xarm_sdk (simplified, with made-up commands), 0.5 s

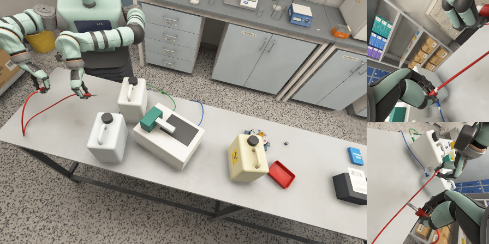R 583 -189 213, 27 -33 -90, 49 86 -17, 10, tips 13 29 105, 20 51 106, 6 52 105. L 617 -18 198, 3 20 -98, -99 15 0, 10, tips 12 -27 104, 20 -49 106, 5 -50 105. Base. Camera 1198 223 853, -50 20 -85, 20 97 11
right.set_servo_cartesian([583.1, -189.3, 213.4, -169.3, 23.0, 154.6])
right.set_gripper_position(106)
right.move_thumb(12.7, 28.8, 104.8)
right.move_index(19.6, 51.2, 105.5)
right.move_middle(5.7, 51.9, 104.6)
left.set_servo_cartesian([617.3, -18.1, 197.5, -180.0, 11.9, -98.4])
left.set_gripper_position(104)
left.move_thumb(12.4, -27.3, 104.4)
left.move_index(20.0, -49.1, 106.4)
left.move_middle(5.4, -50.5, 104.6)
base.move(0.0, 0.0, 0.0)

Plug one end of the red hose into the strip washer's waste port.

right.set_servo_cartesian([574.5, -193.6, 218.0, -155.7, 30.8, 177.0])
right.set_gripper_position(0)
right.move_thumb(13.7, 41.9, 100.8)
right.move_index(18.4, 41.6, 102.0)
right.move_middle(5.4, 46.3, 102.1)
left.set_servo_cartesian([575.8, 57.0, 244.3, -182.9, 12.2, -108.3])
left.set_gripper_position(0)
left.move_thumb(15.3, -46.3, 97.5)
left.move_index(18.0, -37.1, 101.4)
left.move_middle(4.8, -43.9, 102.1)
base.move(0.1, -0.1, 0.0)
